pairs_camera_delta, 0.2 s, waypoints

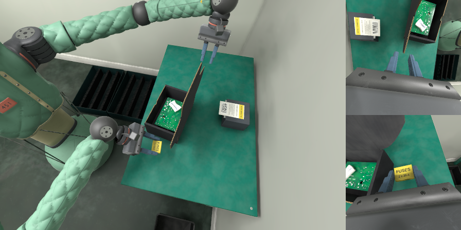R -71 125 654, 76 37 53, -10 88 -47, 49. L 143 -234 679, -14 73 67, -93 -34 17, 28. Base. Camera 733, 1 -47 -88

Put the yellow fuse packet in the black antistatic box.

R: position x=+1 y=-42 z=-18 rotation rx=+0.0 ry=-3.9 rz=-1.9 grip=-1 | L: position x=+0 y=-1 z=+0 | base forward=+0 left=+0 turn_left=+0.0
